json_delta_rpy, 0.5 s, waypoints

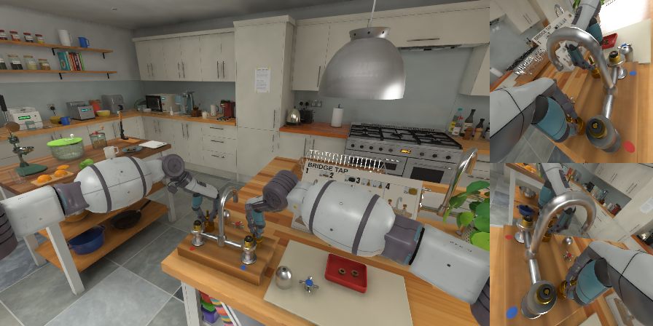R 754 243 108, 0 0 -100, 72 69 0, 9, tips 21 41 153, 30 70 154, 6 73 155. L 755 443 107, 0 0 -100, -70 72 0, 9, tips 21 -42 153, 30 -69 154, 5 -73 154. Base. Head 23 22. Camera 166 36 619, 85 36 -38, 39 -92 0

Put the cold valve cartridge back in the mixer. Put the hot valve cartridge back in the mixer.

{"right": {"position": {"x": -0.9, "y": -0.1, "z": 20.4}, "grip": 0.00, "thumb": {"thumb_x": 3.0, "thumb_y": 15.0, "thumb_z": -4.0}, "index": {"index_x": -1.4, "index_y": -10.1, "index_z": -2.9}, "middle": {"middle_x": 0.4, "middle_y": -5.2, "middle_z": -2.1}}, "left": {"position": {"x": 0.0, "y": 0.0, "z": 22.4}, "grip": 0.00, "thumb": {"thumb_x": 2.1, "thumb_y": -15.0, "thumb_z": -3.9}, "index": {"index_x": -0.9, "index_y": 9.2, "index_z": -3.0}, "middle": {"middle_x": 0.5, "middle_y": 4.9, "middle_z": -1.9}}, "head": {"pan": -0.2, "tilt": 0.0}}
